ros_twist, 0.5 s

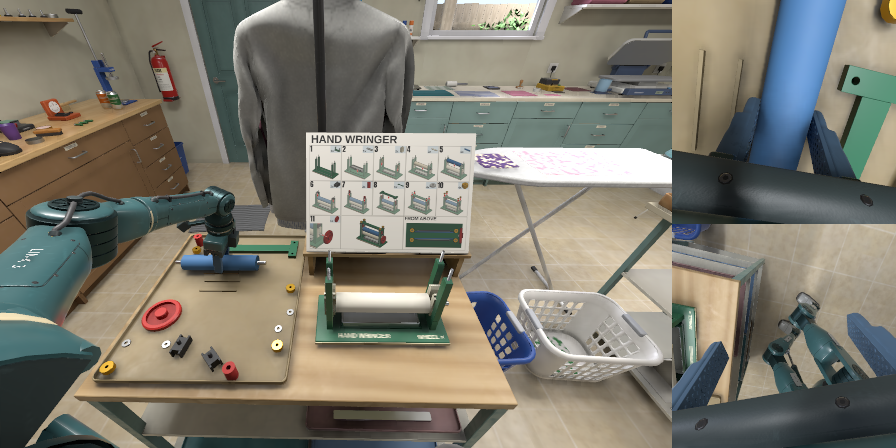R 337 -299 355, 0 0 -100, -69 -72 0, 110. L 506 537 33, -8 18 -98, 93 36 -1, 43. Base. Head 21 36. Camera 111 32 578, 75 29 -60, 36 -93 0

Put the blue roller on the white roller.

right_twist: {linear: {x: 0.000, y: 0.000, z: 0.000}, angular: {x: 0.00, y: 0.00, z: 0.00}}
right_gripper: {position: 0.110}
left_twist: {linear: {x: -0.031, y: -0.124, z: 0.179}, angular: {x: 0.00, y: 0.00, z: -0.01}}
left_gripper: {position: 0.034}
cmd_vel: {linear: {x: 0.000, y: 0.000}, angular: {z: 0.000}}
head: {pan: 0.00, tilt: 0.00}
